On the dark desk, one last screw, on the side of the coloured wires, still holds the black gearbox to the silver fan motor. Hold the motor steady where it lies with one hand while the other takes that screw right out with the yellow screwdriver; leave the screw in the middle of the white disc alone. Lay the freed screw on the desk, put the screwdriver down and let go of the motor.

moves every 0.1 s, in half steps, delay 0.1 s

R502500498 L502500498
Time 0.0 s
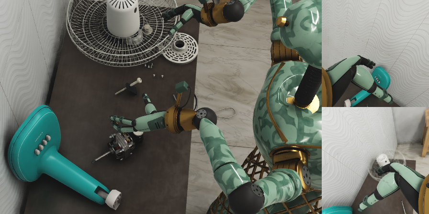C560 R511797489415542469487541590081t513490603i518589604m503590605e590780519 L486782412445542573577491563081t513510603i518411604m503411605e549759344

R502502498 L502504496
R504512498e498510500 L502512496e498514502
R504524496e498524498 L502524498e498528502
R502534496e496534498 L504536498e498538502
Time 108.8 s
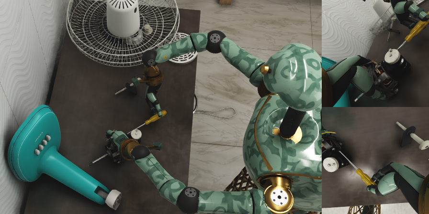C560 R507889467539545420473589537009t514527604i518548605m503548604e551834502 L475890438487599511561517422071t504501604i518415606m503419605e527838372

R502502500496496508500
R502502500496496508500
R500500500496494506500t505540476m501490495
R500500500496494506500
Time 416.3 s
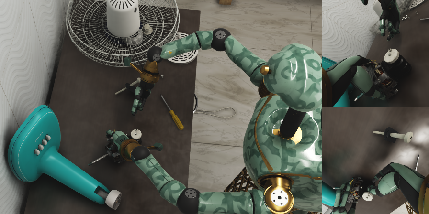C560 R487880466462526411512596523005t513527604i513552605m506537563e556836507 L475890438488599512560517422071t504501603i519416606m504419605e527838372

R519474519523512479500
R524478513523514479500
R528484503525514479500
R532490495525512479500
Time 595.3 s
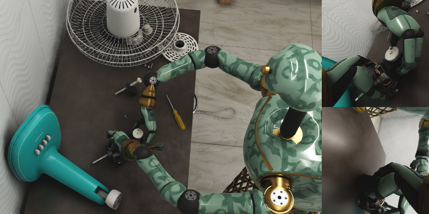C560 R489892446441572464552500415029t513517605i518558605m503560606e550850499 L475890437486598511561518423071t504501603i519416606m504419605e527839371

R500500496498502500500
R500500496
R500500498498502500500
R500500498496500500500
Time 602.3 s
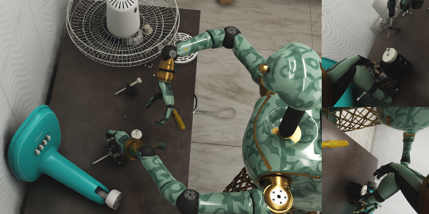C560 R503874459441571462551496414058t513504604i518574606m503575605e565843513 L475890437481598508562519424081t514511603i518409603m503410605e527837370

hold
L508494496i500504501
L508482496
L506468498i500503501
L506458498
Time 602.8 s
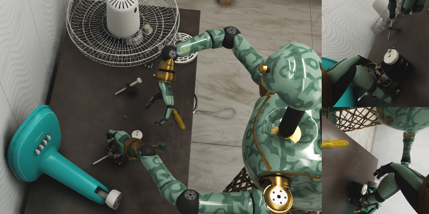C560 R502874459441571462551496414058t513504604i518574606m503575605e565843513 L476888437481598508562518424081t513511603i518413605m503410605e527836369

L510446496i500497499
L514434494i500496499
R502500498 L518420489i500496499
L523414483i500497499
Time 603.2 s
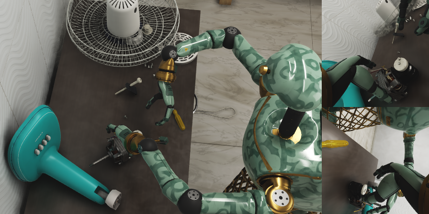C560 R503874459441571462551496414058t513504604i518574606m503575605e566843513 L477876436481598508562518423081t513511603i518414605m503410605e528829368

L521424481
L517442485
L510470492
L504492496
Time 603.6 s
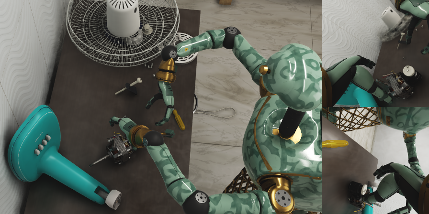C560 R503874459441571462551496414058t513504604i518574606m503575605e565843513 L480860433481598508561519423081t513511603i518411604m503410605e530820363

L502500498
hold
R504500498
hold
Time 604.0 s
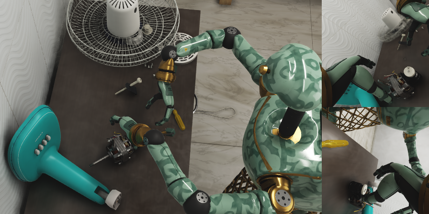C560 R503874459441571462551496414058t513504604i518574606m503575605e565843513 L481859433481598508561518423081t513511603i518411604m503410605e530820363

hold
hold
hold
hold
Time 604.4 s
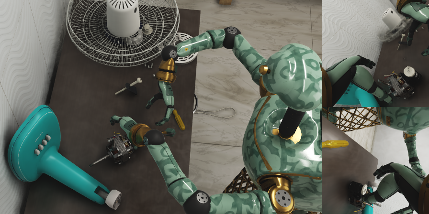C560 R503874459441571462551496414058t513504604i518574606m503575605e566843513 L481859433481598508562518423081t513511603i518411604m503410605e530820363

hold
hold
hold
hold
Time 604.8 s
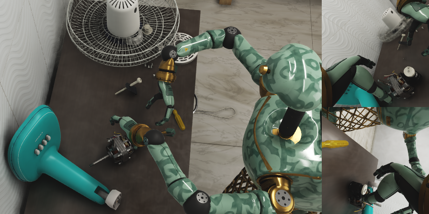C560 R503874459441571462551496414058t513504604i518574606m503575605e565843513 L481859433481598508562518423081t513511603i518411604m503410605e530820363

done
